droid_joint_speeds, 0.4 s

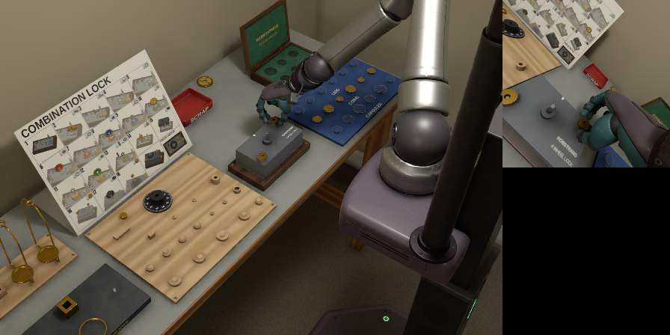R joints 61 57 42 112 41 -8 -95, 512 -142 85, 0 -1 -100, 98 18 0, 27, tips 14 26 124, 23 68 125, 6 68 126, -10 41 66, -21 39 59. Torso joints 792. Base. Camera -231 985 1272, 41 -57 -71, -81 -59 0

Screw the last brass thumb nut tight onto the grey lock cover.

[0.00, 0.00, 0.00, 0.00, 0.00, 0.00, 0.00, 0.82, 0.002, 0.010, 0.000, 0.000, -0.013, 0.000, 0.000, -0.015, 0.000, 0.000, 0.000, 0.000, 0.000, 0.000, 0.000, 0.000, 0.000, 0.000, 0.000]
